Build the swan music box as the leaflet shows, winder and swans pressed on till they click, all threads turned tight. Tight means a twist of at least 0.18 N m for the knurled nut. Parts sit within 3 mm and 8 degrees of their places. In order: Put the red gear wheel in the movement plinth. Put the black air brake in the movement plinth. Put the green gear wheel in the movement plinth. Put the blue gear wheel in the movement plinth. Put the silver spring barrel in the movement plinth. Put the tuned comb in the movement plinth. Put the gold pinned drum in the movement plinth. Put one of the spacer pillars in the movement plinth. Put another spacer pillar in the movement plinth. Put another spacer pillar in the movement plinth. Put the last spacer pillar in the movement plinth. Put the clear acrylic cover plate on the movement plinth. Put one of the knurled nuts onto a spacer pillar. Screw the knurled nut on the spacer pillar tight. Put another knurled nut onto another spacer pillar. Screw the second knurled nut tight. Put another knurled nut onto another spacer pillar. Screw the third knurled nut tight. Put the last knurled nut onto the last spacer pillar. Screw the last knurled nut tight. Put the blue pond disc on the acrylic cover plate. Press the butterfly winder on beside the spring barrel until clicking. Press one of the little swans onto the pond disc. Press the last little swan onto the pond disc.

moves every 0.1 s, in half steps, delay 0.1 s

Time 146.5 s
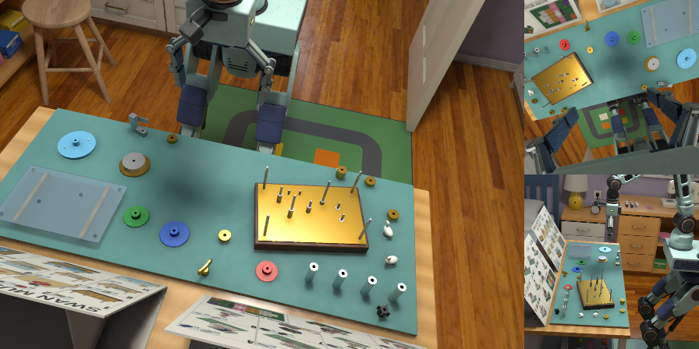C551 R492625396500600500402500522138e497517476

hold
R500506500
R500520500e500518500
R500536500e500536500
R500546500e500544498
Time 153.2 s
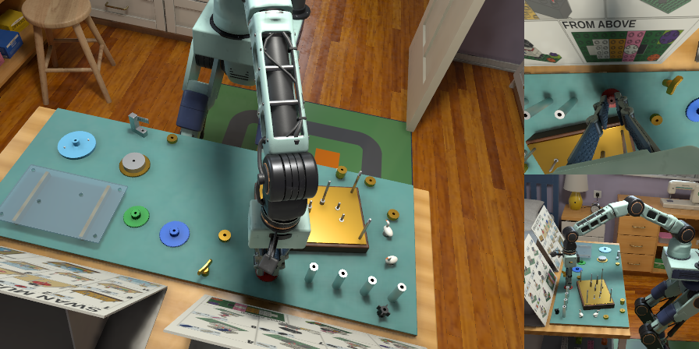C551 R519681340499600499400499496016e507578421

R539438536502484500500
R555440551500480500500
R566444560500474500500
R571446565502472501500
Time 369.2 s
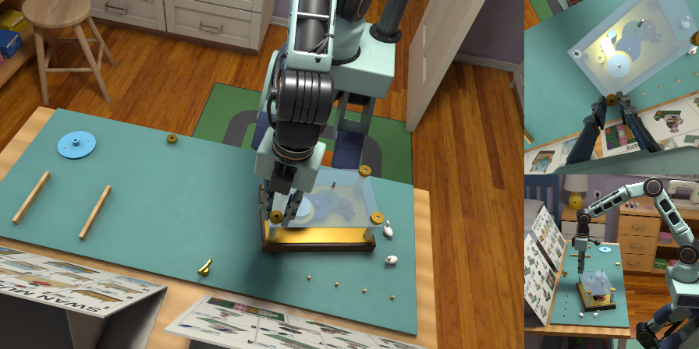C551 R521659355499600500595501468024e530549433

R500502500500616500500e535492490
R500502500500616500500
R498500500500616500500
R498500500500618500500
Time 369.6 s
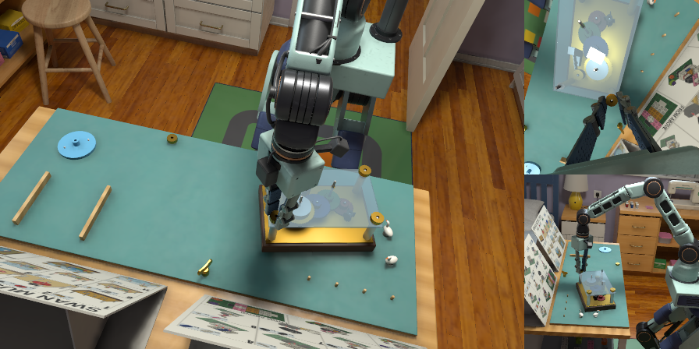C551 R521659355500600501542501409024e536547431

R498500500500618500500
R498500500500618502500
R498500500500618502500
R499500502500616502500
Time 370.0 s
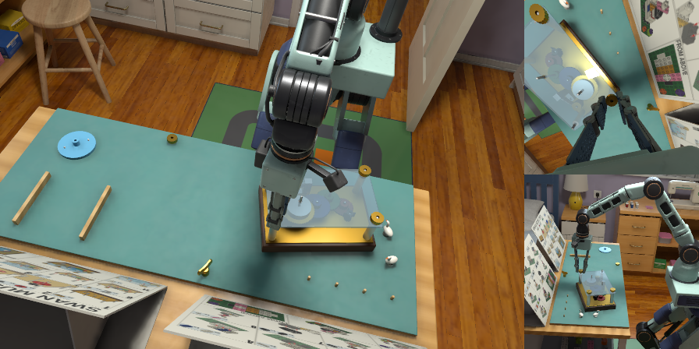C551 R521659355500600500455500411024e542547429

R497500503500616502500
R497502503500616500500
R497502503500620500500
R499500504500616502500
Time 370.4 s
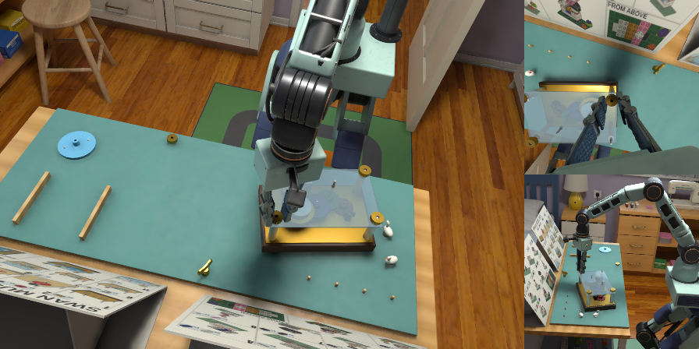C551 R521659355500600500402500479024e547547428

R499502504502616501500
R499502504502618500500
R499502504502616500500e536508487
R501502504502618500500
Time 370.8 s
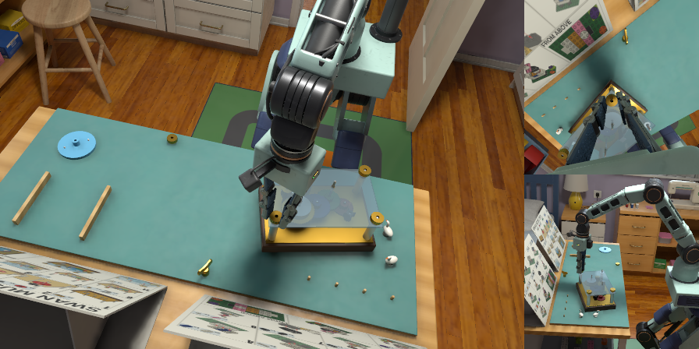C551 R521659355500600500422500563024e553547426

R501502504502616501500
R501502504502620501500
R501502504500616500500
R501502504500616500500
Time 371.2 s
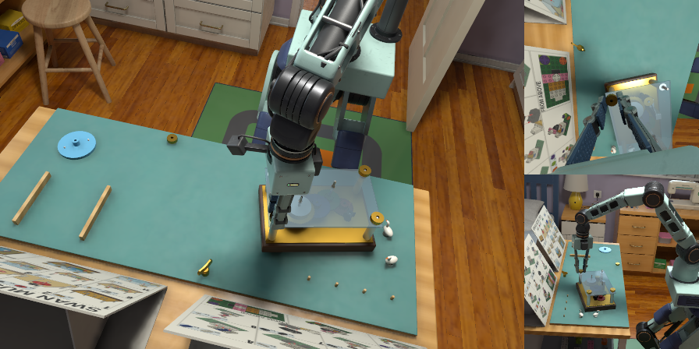C551 R521659355500600500501500600024e561549423

R502502501502618500500
R502502501502616501500
R502502501502618501500
R502502501500618500500
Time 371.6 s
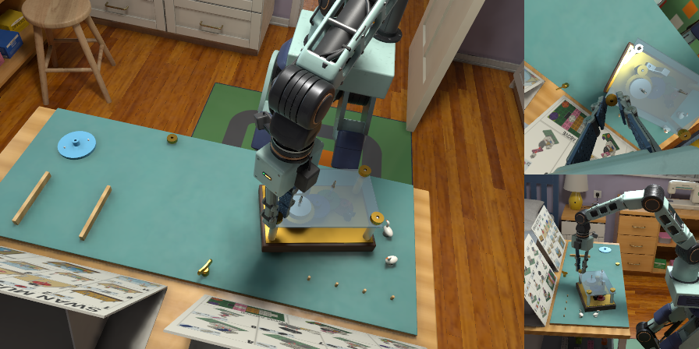C551 R521659355500600500578500563024e567552421

R502502501500616500500
R502502500502608500512
R502502500502566500500
R502500500500510500500
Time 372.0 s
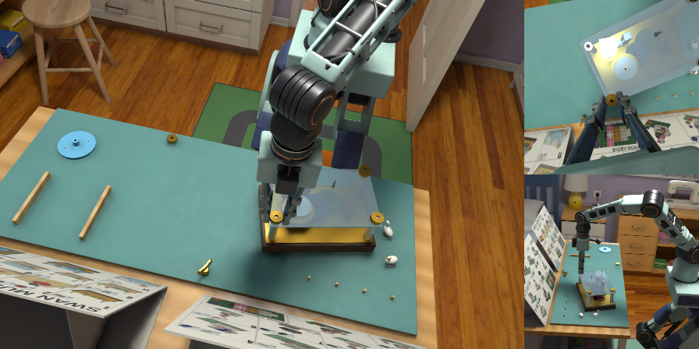C551 R521659355500600500598500481025e574556418

R499500502500450500500
R499500502500404500500e480486509
R500500500500386500500
R500500500500384500500
